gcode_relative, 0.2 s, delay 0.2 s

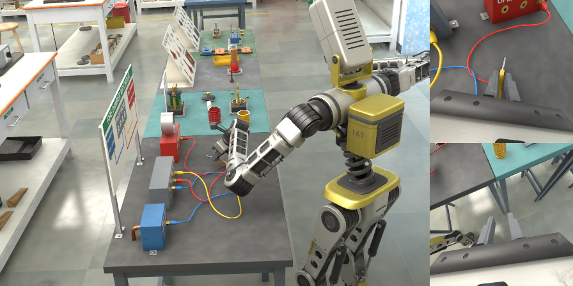R 410 -313 156, 49 41 -77, 64 -77 0, 28. L 506 244 53, 59 15 -79, 25 -97 0, 14. Base. Camera -1005 1377 1088, 71 -53 -46, -62 -78 -6

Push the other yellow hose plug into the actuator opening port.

T2 G91 G1 X21.9 Y1.2 Z0.3 A0.1 B0.0 C8.0 S0.3
